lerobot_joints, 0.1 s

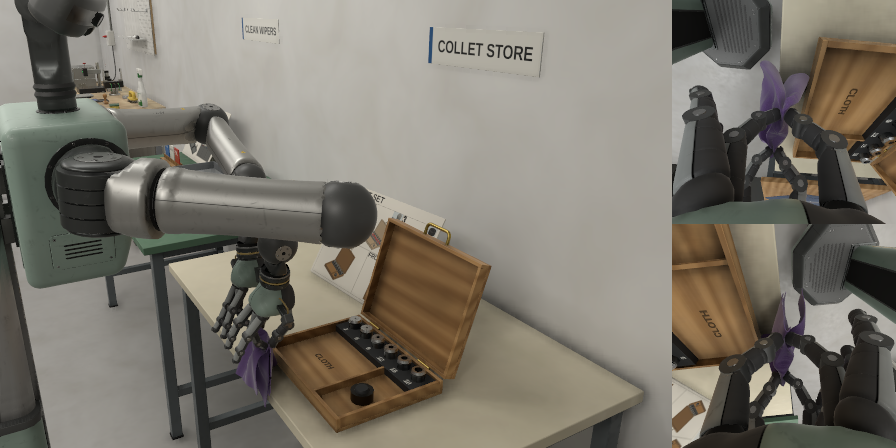R joints 87 37 -106 124 -66 -8 -6, 377 -94 126, -5 17 -98, -100 -1 5, 0, tips 0 -9 145, 23 78 145, 0 9 147, -23 78 145. L joints 88 19 -107 115 -65 -8 4, 387 -3 126, -3 -17 -98, 100 1 -3, 1, tips 0 8 145, 23 -86 142, 0 -10 147, -23 -83 143. Torso joints 834. Base. Camera -37 -1144 788, 45 83 -34, 88 -48 -1
{"right_j1.pos": 86.8, "right_j2.pos": 36.7, "right_j3.pos": -106.2, "right_j4.pos": 123.9, "right_j5.pos": -66.3, "right_j6.pos": -8.5, "right_j7.pos": -6.0, "right_grip.pos": 0, "right_thumb_x.pos": 0.0, "right_thumb_y.pos": -9.4, "right_thumb_z.pos": 145.0, "right_index_x.pos": 23.0, "right_index_y.pos": 77.8, "right_index_z.pos": 145.4, "right_middle_x.pos": 0.0, "right_middle_y.pos": 8.6, "right_middle_z.pos": 146.8, "right_ring_x.pos": -23.0, "right_ring_y.pos": 77.8, "right_ring_z.pos": 144.9, "left_j1.pos": 88.0, "left_j2.pos": 19.3, "left_j3.pos": -106.7, "left_j4.pos": 115.3, "left_j5.pos": -64.9, "left_j6.pos": -8.4, "left_j7.pos": 4.1, "left_grip.pos": 1, "left_thumb_x.pos": 0.0, "left_thumb_y.pos": 8.5, "left_thumb_z.pos": 145.2, "left_index_x.pos": 23.0, "left_index_y.pos": -86.4, "left_index_z.pos": 141.6, "left_middle_x.pos": 0.0, "left_middle_y.pos": -10.2, "left_middle_z.pos": 146.7, "left_ring_x.pos": -23.0, "left_ring_y.pos": -82.6, "left_ring_z.pos": 143.1, "t1.pos": 834.2, "forward.pos": 0.0, "left.pos": 0.0, "turn_left.pos": 0.0}

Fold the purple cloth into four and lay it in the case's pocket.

{"right_j1.pos": 85.2, "right_j2.pos": 34.9, "right_j3.pos": -107.0, "right_j4.pos": 114.6, "right_j5.pos": -64.6, "right_j6.pos": -4.8, "right_j7.pos": -12.8, "right_grip.pos": 0, "right_thumb_x.pos": 0.0, "right_thumb_y.pos": 3.4, "right_thumb_z.pos": 139.1, "right_index_x.pos": 23.0, "right_index_y.pos": 77.6, "right_index_z.pos": 145.5, "right_middle_x.pos": 0.0, "right_middle_y.pos": -10.2, "right_middle_z.pos": 137.9, "right_ring_x.pos": -23.0, "right_ring_y.pos": 78.5, "right_ring_z.pos": 144.6, "left_j1.pos": 86.1, "left_j2.pos": 19.0, "left_j3.pos": -107.5, "left_j4.pos": 106.5, "left_j5.pos": -62.9, "left_j6.pos": -4.2, "left_j7.pos": -3.6, "left_grip.pos": 0, "left_thumb_x.pos": 0.0, "left_thumb_y.pos": 1.5, "left_thumb_z.pos": 142.3, "left_index_x.pos": 23.0, "left_index_y.pos": -90.4, "left_index_z.pos": 138.4, "left_middle_x.pos": 0.0, "left_middle_y.pos": -1.1, "left_middle_z.pos": 143.5, "left_ring_x.pos": -23.0, "left_ring_y.pos": -81.6, "left_ring_z.pos": 143.1, "t1.pos": 834.7, "forward.pos": 0.0, "left.pos": -0.1, "turn_left.pos": 0.0}
